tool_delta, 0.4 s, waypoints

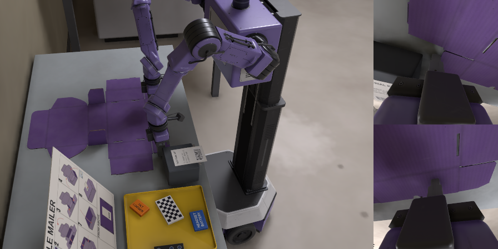R -115 1132 1327, 0 100 0, -17 0 98, 0. L -69 1133 1055, 6 100 -7, -30 8 95, 0. Base. Camera 1147, 2 68 73, 100 -2 0

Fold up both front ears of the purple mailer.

R499500503500500500500 L502505496497467503501 B500500500
